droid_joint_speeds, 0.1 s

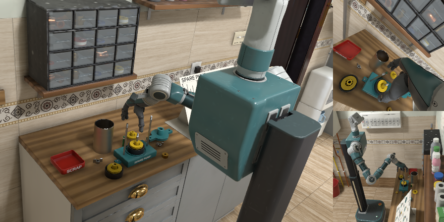R joints 33 29 -46 115 17 -91 51, 519 -62 1040, 1 0 -100, 100 0 1, 85, tips 15 -4 124, 23 97 126, 6 97 125, -10 40 66, -21 39 60. Torso joints 869. Base. Camera -349 691 1721, 60 -65 -47, -66 -73 15

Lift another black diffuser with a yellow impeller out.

[-0.11, 0.27, 0.17, -0.17, 0.18, 0.38, -0.19, 0.11, 0.000, 0.000, 0.000, 0.000, 0.000, 0.000, 0.000, 0.000, 0.000, 0.000, 0.000, 0.000, 0.000, 0.000, 0.000, 0.000, 0.000, 0.000, 0.00]
